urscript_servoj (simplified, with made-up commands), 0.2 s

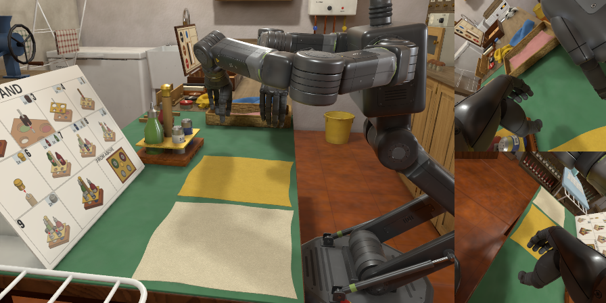R joints 101 0 -87 100 86 -56 13, 333 199 100, -1 0 -100, 1 100 0, 52, tips 15 14 124, 21 80 126, 4 80 126, -13 80 122, -28 83 109. L joints 97 53 -82 94 118 -73 -52, 493 189 103, 0 1 -100, 0 100 1, 52, tips 15 -14 124, 21 -80 126, 4 -80 125, -13 -81 122, -28 -83 109. Torso joints 193. Base. Camera 332 1209 385, 14 -92 -36, -99 -15 0
right: servoj([1.7694, -0.0001, -1.5206, 1.7447, 1.5010, -0.9825, 0.2216])
right: rq_move(118)
right: set_thumb([0.015, 0.014, 0.124])
right: set_index([0.021, 0.080, 0.126])
right: set_middle([0.004, 0.080, 0.126])
right: set_ring([-0.013, 0.080, 0.122])
right: set_little([-0.028, 0.083, 0.109])
left: servoj([1.6994, 0.9316, -1.4364, 1.6397, 2.0606, -1.2724, -0.9119])
left: rq_move(118)
left: set_thumb([0.015, -0.014, 0.124])
left: set_index([0.021, -0.080, 0.126])
left: set_middle([0.004, -0.080, 0.125])
left: set_ring([-0.013, -0.081, 0.122])
left: set_little([-0.028, -0.083, 0.109])
set_torso([0.193])
set_base([0.000, 0.000, 0.0000])

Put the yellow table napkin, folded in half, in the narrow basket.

right: servoj([1.7697, -0.0033, -1.5211, 1.7416, 1.5017, -0.9834, 0.2211])
right: rq_move(117)
right: set_index([0.021, 0.080, 0.125])
right: set_ring([-0.012, 0.081, 0.122])
right: set_little([-0.028, 0.082, 0.109])
left: servoj([1.6981, 0.9340, -1.4358, 1.6391, 2.0618, -1.2725, -0.9144])
left: rq_move(117)
set_base([0.000, 0.040, -0.0003])
